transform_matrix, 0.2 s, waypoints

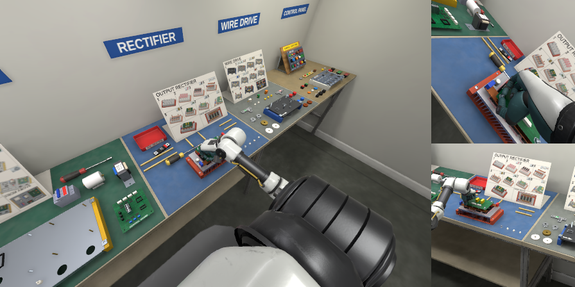R 427 -312 79, 7 2 -100, 92 38 7, 1, tips 19 34 106, 19 56 107, 7 44 65, -9 40 58, -21 40 53. Base. Head -39 48. Camera 50 -55 698, 52 -42 -75, -63 -77 0
matrix: -0.378 0.923 0.068 0.427 0.926 0.377 0.024 -0.312 -0.003 0.072 -0.997 0.079; gripper: 0.001; thumb: 0.019 0.034 0.106; index: 0.019 0.056 0.107; middle: 0.007 0.044 0.065; ring: -0.009 0.040 0.058; little: -0.021 0.040 0.053
base: 0.000 0.000 0.000
head: -0.685 0.838

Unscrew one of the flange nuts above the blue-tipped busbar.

matrix: -0.722 0.690 0.057 0.427 0.692 0.719 0.059 -0.310 0.000 0.082 -0.997 0.078; gripper: 0.000; thumb: 0.018 0.045 0.100; index: 0.021 0.045 0.101; middle: 0.007 0.045 0.063; little: -0.021 0.041 0.051
head: -0.677 0.838
